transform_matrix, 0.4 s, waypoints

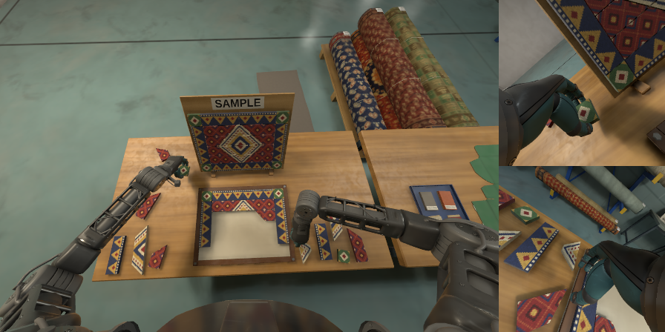R 220 -205 862, 13 0 -99, -99 4 -13, 55, tips 14 11 124, 24 81 125, 6 82 125, -10 40 66. L 494 323 862, 1 0 -100, -99 11 -1, 45, tips 15 -16 124, 24 -76 125, 6 -76 125, -10 -42 57. Base. Head 0 69. Camera 216 0 1629, 36 0 -93, 0 -100 0
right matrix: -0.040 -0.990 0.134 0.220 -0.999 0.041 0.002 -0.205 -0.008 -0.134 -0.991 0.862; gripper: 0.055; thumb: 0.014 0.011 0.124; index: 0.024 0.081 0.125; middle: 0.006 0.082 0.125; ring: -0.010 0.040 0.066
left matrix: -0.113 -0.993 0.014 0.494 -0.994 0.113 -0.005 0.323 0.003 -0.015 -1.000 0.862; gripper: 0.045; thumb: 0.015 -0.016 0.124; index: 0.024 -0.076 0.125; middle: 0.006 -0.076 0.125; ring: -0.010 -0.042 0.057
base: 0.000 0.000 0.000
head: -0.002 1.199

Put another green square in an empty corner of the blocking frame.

right matrix: -0.079 -0.993 0.092 0.187 -0.997 0.080 0.000 -0.269 -0.007 -0.092 -0.996 0.862; gripper: 0.056; thumb: 0.015 0.012 0.124
left matrix: 0.414 -0.910 0.038 0.372 -0.910 -0.414 0.018 0.306 -0.001 -0.042 -0.999 0.862; gripper: 0.030; thumb: 0.015 -0.031 0.121; index: 0.023 -0.068 0.124; middle: 0.006 -0.070 0.124; ring: -0.010 -0.042 0.056
